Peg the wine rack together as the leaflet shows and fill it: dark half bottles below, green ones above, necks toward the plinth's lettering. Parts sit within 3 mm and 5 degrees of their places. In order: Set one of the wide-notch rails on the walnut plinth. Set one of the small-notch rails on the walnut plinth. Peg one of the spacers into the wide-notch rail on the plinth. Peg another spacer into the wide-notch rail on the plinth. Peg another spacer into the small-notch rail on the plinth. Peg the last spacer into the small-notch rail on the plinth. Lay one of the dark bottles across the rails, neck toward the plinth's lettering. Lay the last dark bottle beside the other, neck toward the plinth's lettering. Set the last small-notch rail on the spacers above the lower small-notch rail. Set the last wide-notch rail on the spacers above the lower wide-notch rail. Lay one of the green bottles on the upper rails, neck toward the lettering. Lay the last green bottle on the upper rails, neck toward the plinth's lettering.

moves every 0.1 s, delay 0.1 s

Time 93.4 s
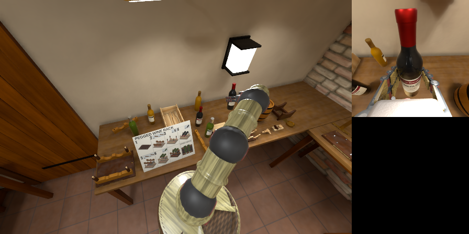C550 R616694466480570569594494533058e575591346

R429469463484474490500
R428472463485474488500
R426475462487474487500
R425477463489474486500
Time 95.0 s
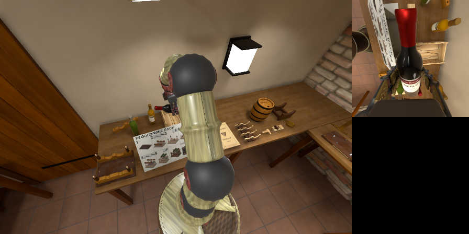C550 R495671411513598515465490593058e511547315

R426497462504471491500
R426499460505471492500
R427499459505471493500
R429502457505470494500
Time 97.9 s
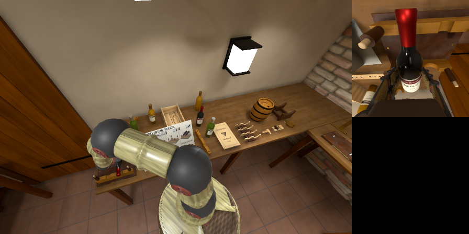C550 R400734354485586549405500470058e461584300

hold
hold
R502500500
R502504501
R502510500
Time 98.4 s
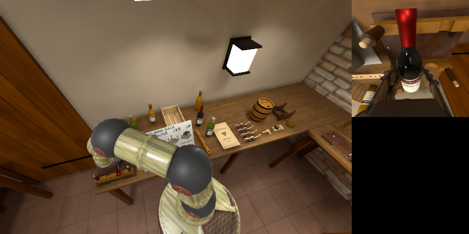C550 R400734354485586549404500470058e461585300

R502513500
R502514500
R501512500
R502509499
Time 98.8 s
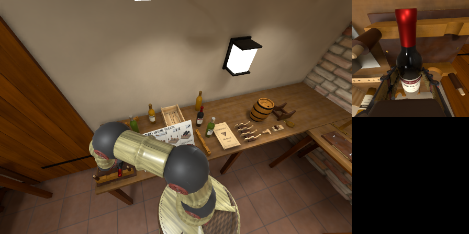C550 R400741355485586549404500471058e459590301

R502506499
R502503499
R502502500
R501500500
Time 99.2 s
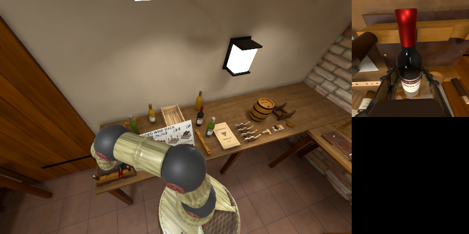C550 R400745354485586549404500470058e458594301

hold
hold
R501499500500500501510
R501498500
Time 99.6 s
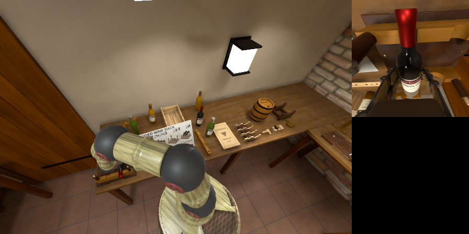C550 R400746355485586549404500471058e457594302

hold
hold
hold
R502498500
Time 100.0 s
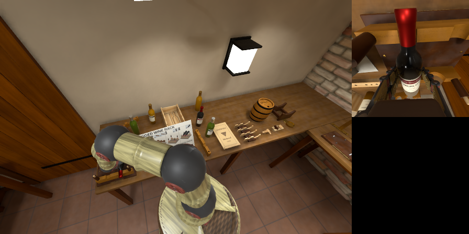C550 R400746355484586549404499471062e458594302

hold
hold
hold
hold
R502491500
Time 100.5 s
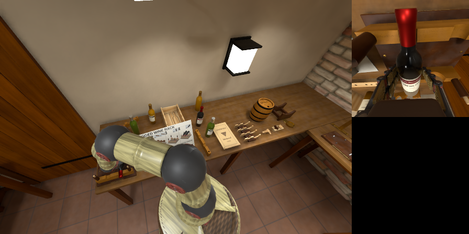C550 R400745355484586549404499471068e458594302

R502482500
R501471500
R502464501
R502454504501501500500
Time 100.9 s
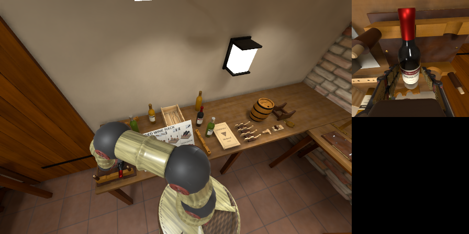C550 R400738355484586549404499470068e460589301

R503447508501503500500
R505441516503506500500
R507440524504509500506
R510443533506513500500
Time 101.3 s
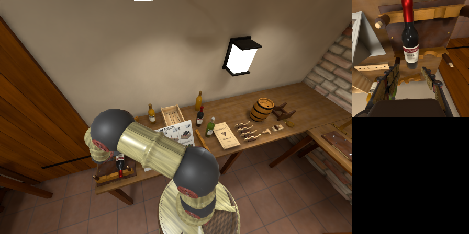C550 R401716359486584552403499476068e465574300

R514448541508516501512
R519457548509518501500
R523463552509519500500
R529472555508520499500
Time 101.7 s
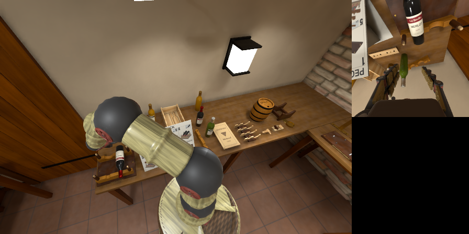C550 R407697376498578562400499498072e471565301

R535480555508520499500
R544491551509519499500
R550498545509519498500
R556505539508520498500
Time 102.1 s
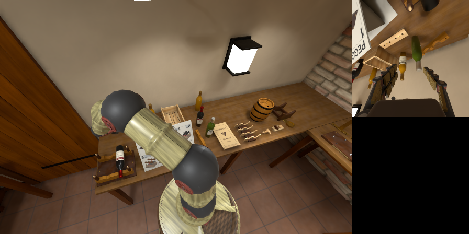C550 R422690397516571568403499524080e472566308

R558509534507520498500
R561513530507520497500
R562515527506520496500
R562515526505520496500
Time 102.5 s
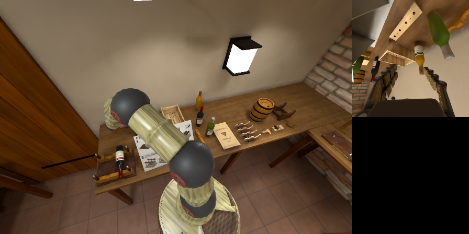C550 R445695411538564567414499550080e472571317

R562514526505520497500
R562513526505520497500
R563512526504520496500
R562512525503521496500
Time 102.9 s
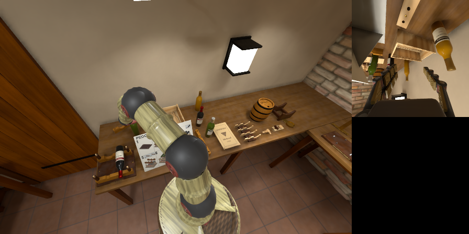C550 R469700422558559557431498572080e474579329

R562513524503521496500
R562515524503520496500
R562515523502520496500
R561517520501520497500
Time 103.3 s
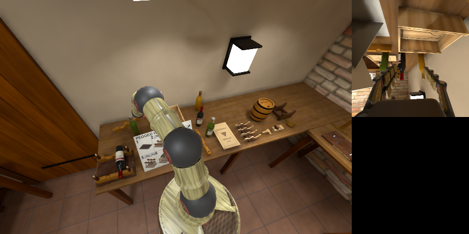C550 R494706432575554539454499589080e479589343

R560518519501518497500
R559521516501515498500
R557521514501511498500
R550520511501507499500
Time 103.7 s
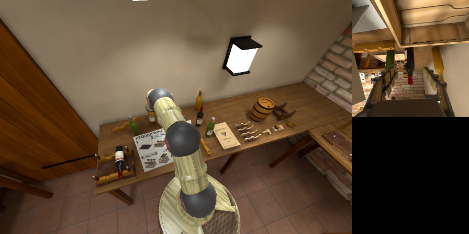C550 R518715440584551519478500598080e487602357

R544519508500503499500
R535516506
R528514504
R520510502
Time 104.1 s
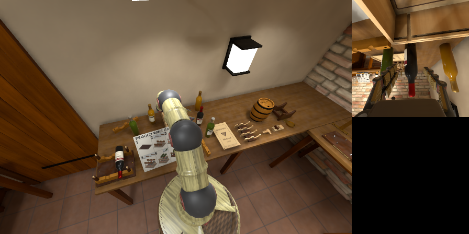C550 R535723444585550515483500599080e495610364

R514507500
R507503500
hold
hold
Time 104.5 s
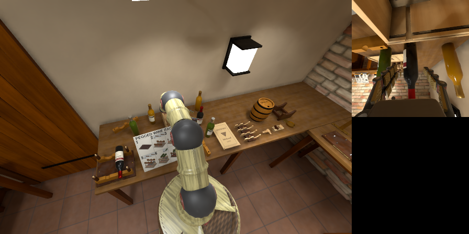C550 R540726445585550515482500598080e499613366

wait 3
R500497497
R499497496
hold
hold
